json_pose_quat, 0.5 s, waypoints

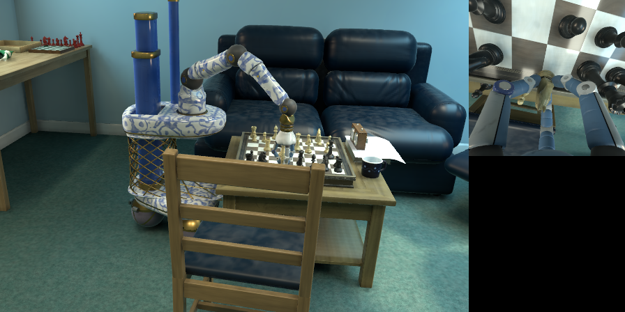R 533 -310 92, 0 1 -100, 95 -31 0, 20, tips 0 -19 147, 14 9 147, -15 8 146. Base. Camera 471 -2176 839, -8 93 -36, 99 10 3
{"arm": {"position": [0.533, -0.310, 0.092], "rotation": [0.002, -0.808, -0.589, -0.002], "gripper": 0.020, "thumb": [0.000, -0.019, 0.147], "index": [0.014, 0.009, 0.147], "middle": [-0.015, 0.008, 0.146]}, "base": [0.000, 0.000, 0.000]}

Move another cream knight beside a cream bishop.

{"arm": {"position": [0.520, -0.257, 0.170], "rotation": [0.005, -0.689, -0.724, 0.000], "gripper": 0.004, "thumb": [0.000, -0.011, 0.144], "index": [0.005, 0.002, 0.142], "middle": [-0.007, 0.005, 0.142]}}
